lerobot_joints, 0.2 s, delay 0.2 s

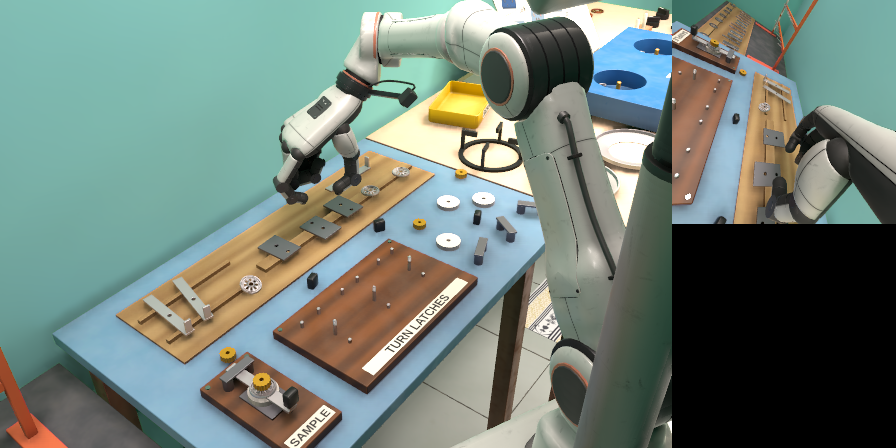R joints 4 31 78 11 92 -132, 656 92 78, 1 1 -100, 1 100 1, 28, tips 23 32 155, 23 101 156, 9 62 105, -14 57 94, -30 55 85. Torso joints 359. Base. Camera -288 490 736, 75 -34 -57, -44 -90 -4
{"j1.pos": 4.1, "j2.pos": 30.5, "j3.pos": 78.3, "j4.pos": 11.3, "j5.pos": 91.8, "j6.pos": -132.0, "grip.pos": 21, "thumb_x.pos": 23.3, "thumb_y.pos": 31.7, "thumb_z.pos": 154.7, "index_x.pos": 23.4, "index_y.pos": 100.9, "index_z.pos": 156.2, "middle_x.pos": 9.0, "middle_y.pos": 61.7, "middle_z.pos": 105.4, "ring_x.pos": -14.0, "ring_y.pos": 56.9, "ring_z.pos": 93.6, "little_x.pos": -30.4, "little_y.pos": 55.2, "little_z.pos": 84.5, "t1.pos": 359.2, "forward.pos": 0.0, "left.pos": 0.0, "turn_left.pos": 0.0}

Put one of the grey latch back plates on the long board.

{"j1.pos": 3.3, "j2.pos": 35.4, "j3.pos": 73.5, "j4.pos": 6.4, "j5.pos": 99.0, "j6.pos": -142.5, "grip.pos": 21, "thumb_x.pos": 23.1, "thumb_y.pos": 31.8, "thumb_z.pos": 154.7, "index_x.pos": 23.8, "index_y.pos": 101.5, "index_z.pos": 156.4, "middle_x.pos": 9.0, "middle_y.pos": 61.6, "middle_z.pos": 105.4, "ring_x.pos": -14.1, "ring_y.pos": 57.2, "ring_z.pos": 93.2, "little_x.pos": -30.1, "little_y.pos": 55.3, "little_z.pos": 84.6, "t1.pos": 359.2, "forward.pos": 0.0, "left.pos": 0.0, "turn_left.pos": 0.0}
